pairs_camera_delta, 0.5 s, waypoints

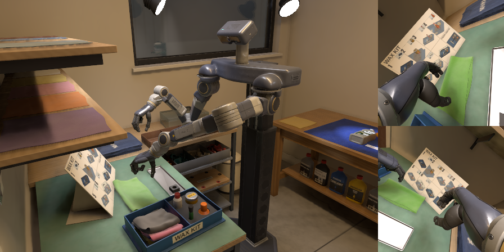R -255 17 1449, -6 99 15, -83 3 -56, 31, tips 15 24 124, 23 69 125, 6 70 126, -10 41 66, -22 39 59. L -211 220 1246, -9 92 38, 96 19 -22, 66, tips 15 -6 125, 23 -88 125, 6 -87 125, -10 -40 66, -21 -39 59. Base. Camera 1576, -3 -94 -35

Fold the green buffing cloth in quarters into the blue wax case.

R: position x=+0 y=+0 z=+0 grip=+1 thumb thumb_x=+0 thumb_y=+0 thumb_z=+0 middle middle_x=+0 middle_y=+0 middle_z=-1 ring ring_x=+0 ring_y=+0 ring_z=+0 little little_x=+0 little_y=+0 little_z=+0 | L: position x=-55 y=-8 z=+24 rotation rx=-2.2 ry=+32.7 rz=+8.5 grip=-1 thumb thumb_x=+0 thumb_y=-1 thumb_z=+0 index index_x=+0 index_y=+0 index_z=+0 middle middle_x=+0 middle_y=+0 middle_z=+0 ring ring_x=+0 ring_y=+0 ring_z=+0 little little_x=+0 little_y=+0 little_z=+0 | base forward=+0 left=+0 turn_left=+0.0
